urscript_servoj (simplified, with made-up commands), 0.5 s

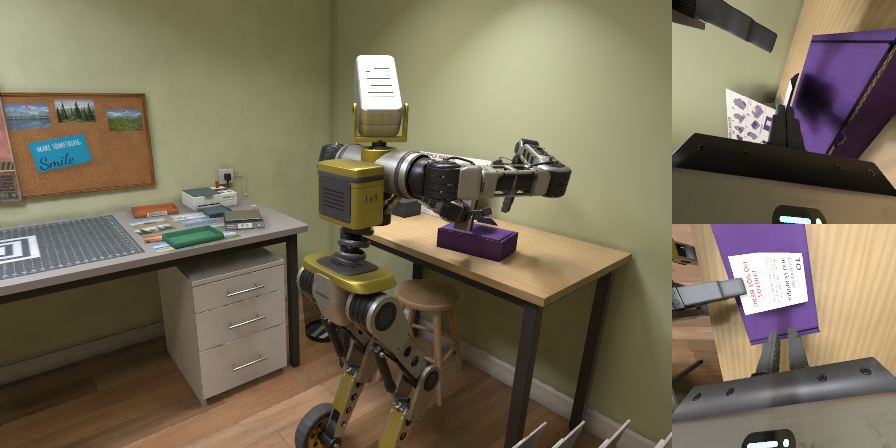R joints 88 33 -79 77 96 -93 -54, 520 -141 166, -4 20 -98, 99 17 0, 13. L joints 71 -6 -102 99 0 -113 15, 457 -74 135, 95 15 -27, -27 -5 -96, 0. Torso joints 355. Base. Camera -828 -871 531, 61 74 -29, 78 -63 1
right: servoj([1.5418, 0.5701, -1.3821, 1.3502, 1.6790, -1.6189, -0.9501])
right: rq_move(225)
left: servoj([1.2474, -0.0993, -1.7758, 1.7258, 0.0086, -1.9798, 0.2580])
left: rq_move(255)
set_torso([0.355])
set_base([0.000, 0.000, 0.0000])

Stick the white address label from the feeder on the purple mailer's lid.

right: servoj([1.5209, 0.2888, -1.4935, 1.2059, 1.5059, -1.6090, -0.8213])
left: servoj([1.1750, -0.1477, -1.8317, 1.6393, -0.0380, -1.9616, 0.3033])
set_base([0.000, 0.000, 0.0001])
